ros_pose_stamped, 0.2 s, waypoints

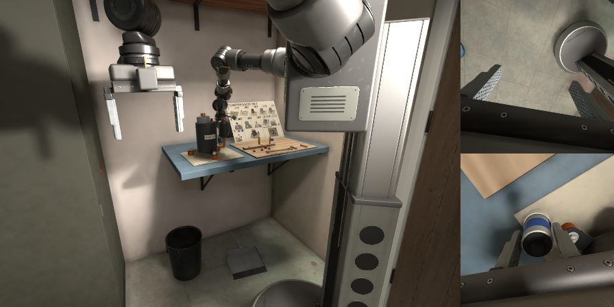R 496 -578 64, 0 0 -100, -39 92 0, 49. L 402 299 283, 0 0 -100, -73 -69 0, 110. Base. Camera 145 687 356, 22 -93 -28, -97 -22 -3
right_pose: {position: {x: 0.4956, y: -0.5779, z: 0.0637}, orientation: {x: 0.200, y: -0.980, z: 0.000, w: 0.000}}
right_gripper: {position: 0.0490}
left_pose: {position: {x: 0.4018, y: 0.2995, z: 0.2833}, orientation: {x: 0.918, y: -0.397, z: 0.001, w: 0.002}}
left_gripper: {position: 0.1100}
base: {forward: 0.0000, left: 0.0000, turn_left: 0.000}

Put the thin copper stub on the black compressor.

right_pose: {position: {x: 0.4744, y: -0.5836, z: 0.1083}, orientation: {x: 0.203, y: -0.979, z: 0.000, w: -0.001}}
right_gripper: {position: 0.0420}
left_pose: {position: {x: 0.4016, y: 0.2997, z: 0.2833}, orientation: {x: 0.918, y: -0.397, z: 0.002, w: 0.001}}
